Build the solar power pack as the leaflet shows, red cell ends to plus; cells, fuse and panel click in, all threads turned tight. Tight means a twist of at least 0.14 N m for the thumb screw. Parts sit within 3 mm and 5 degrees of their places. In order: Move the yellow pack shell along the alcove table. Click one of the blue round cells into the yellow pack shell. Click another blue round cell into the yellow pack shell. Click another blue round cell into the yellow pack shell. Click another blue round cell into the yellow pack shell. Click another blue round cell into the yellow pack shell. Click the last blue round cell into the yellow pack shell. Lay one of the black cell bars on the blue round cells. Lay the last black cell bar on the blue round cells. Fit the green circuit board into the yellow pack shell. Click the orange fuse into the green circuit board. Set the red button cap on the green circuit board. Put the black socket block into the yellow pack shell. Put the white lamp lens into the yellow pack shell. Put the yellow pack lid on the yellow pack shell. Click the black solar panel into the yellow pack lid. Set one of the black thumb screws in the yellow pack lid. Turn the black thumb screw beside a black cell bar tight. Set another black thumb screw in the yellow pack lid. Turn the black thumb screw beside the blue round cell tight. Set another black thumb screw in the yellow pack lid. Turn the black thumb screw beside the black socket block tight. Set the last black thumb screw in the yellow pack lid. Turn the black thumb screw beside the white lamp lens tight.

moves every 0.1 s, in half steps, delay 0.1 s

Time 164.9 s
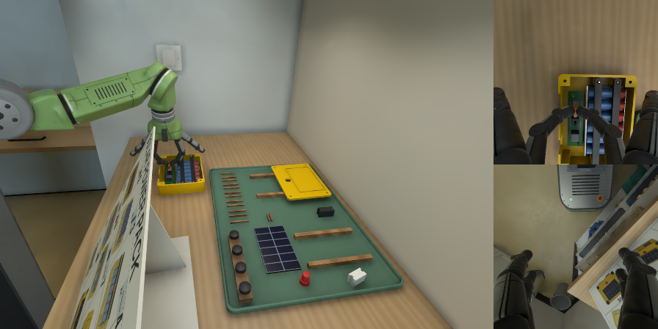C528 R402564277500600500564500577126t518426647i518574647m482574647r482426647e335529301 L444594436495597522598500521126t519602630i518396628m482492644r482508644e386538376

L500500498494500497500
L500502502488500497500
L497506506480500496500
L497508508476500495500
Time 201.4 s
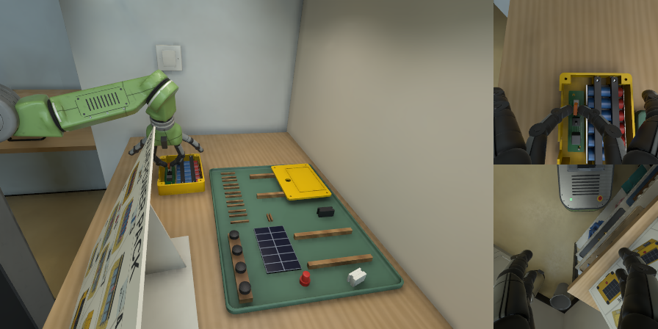C528 R402564277500600500564500577126t518426647i518574647m482574647r482426647e335529301 L444593435491591540598500521126t518598631i518396628m482489646r482511646e381539375

Lt500503497m500518491r500482491
Lt500510493m500519490r500481490
Lt500508494m500519489r500481489
Lt500504498
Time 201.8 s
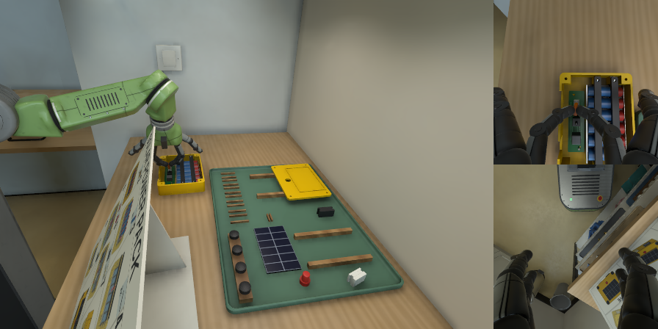C528 R402564277500600500564500577126t518426647i518574647m482574647r482426647e335529301 L444593435491591540598501521126t518597632i518396628m482492645r482508644e381539375

Lt500504498
Lm500519490r500482490
hold
hold
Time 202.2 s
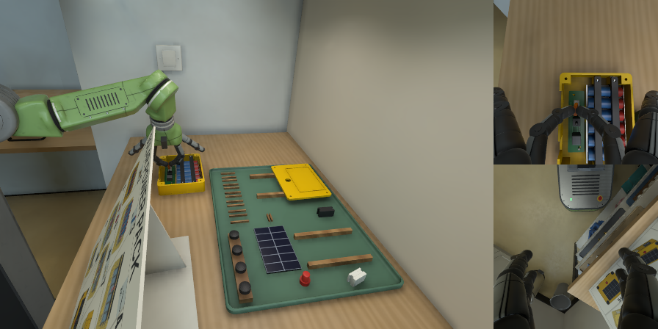C528 R402564277500600500564500577126t518426647i518574647m482574647r482426647e335529301 L444593435491591540598501521126t518603629i518396628m482492644r482508644e381539375

L500500504488500497500
L499502506476500495500
L499502508472498495500
L499504508473498493500
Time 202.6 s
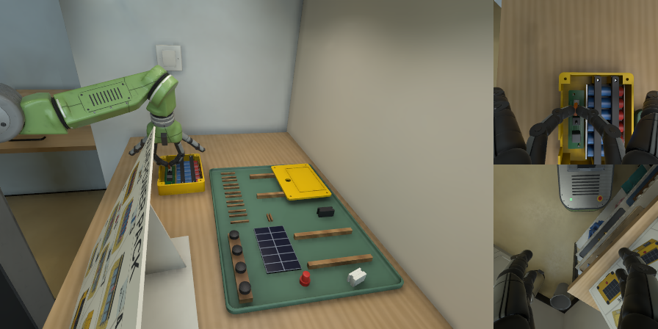C528 R402564277500600500564500577126t518426647i518574647m482574647r482426647e335529301 L444593435493594532598501521126t518603629i518396628m482492644r482508644e383539375

L499504508473500493500
L499504508476500495500
L499506508480500496500
L497508506484500496500
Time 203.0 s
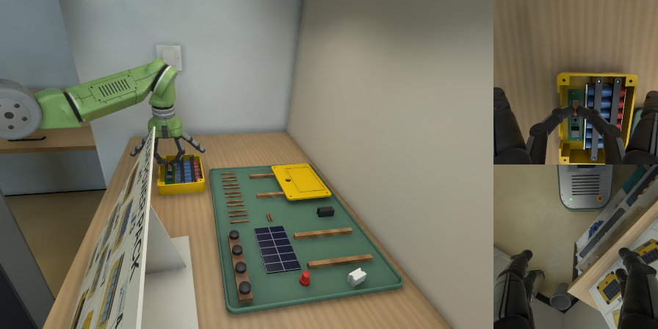C528 R402564277500600500564500577126t518426647i518574647m482574647r482426647e335529301 L444594436497599512598501521126t518603629i518396628m482492644r482508644e388538378

hold
L498506502
hold
L498506500
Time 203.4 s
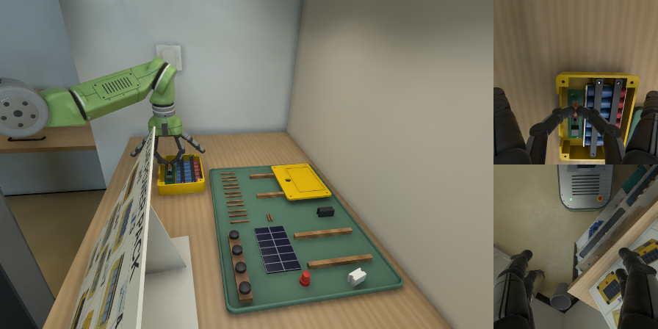C528 R402564277500600500564500577126t518426647i518574647m482574647r482426647e335529301 L444594437498600506598500521126t518603629i518396628m482492644r482508644e390538379

hold
hold
L498506502492500499500
L497508506484500498500
L497508506488500499500
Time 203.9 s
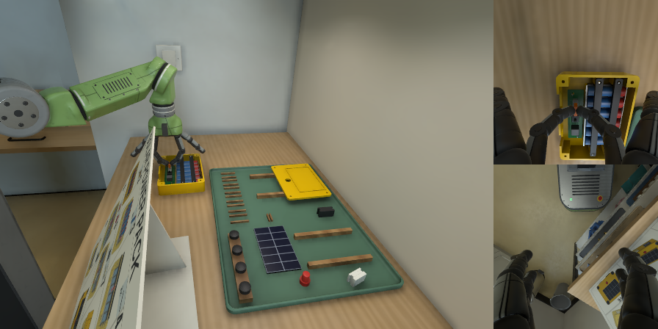C528 R402564277500600500564500577126t518426647i518574647m482574647r482426647e335529301 L444595437499600504598500521126t518603629i518396628m482492644r482508644e391538380

L498510502
L498514500
L498516500
L496520500
